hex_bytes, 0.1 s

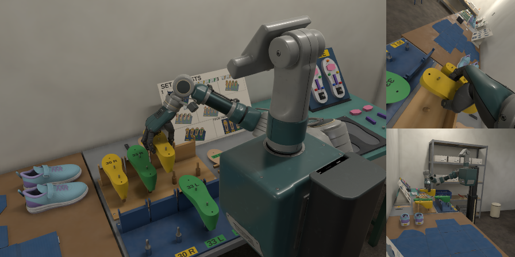R -128 684 975, 1 100 1, -89 1 -46, 49, tips 15 14 125, 25 76 125, 7 79 125, -10 43 56, -22 42 51. Base. Camera 880, -1 53 85, 100 3 0

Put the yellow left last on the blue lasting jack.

8D98B07EE80B806802A5D800800800800800800800800800800800800800800800800800800
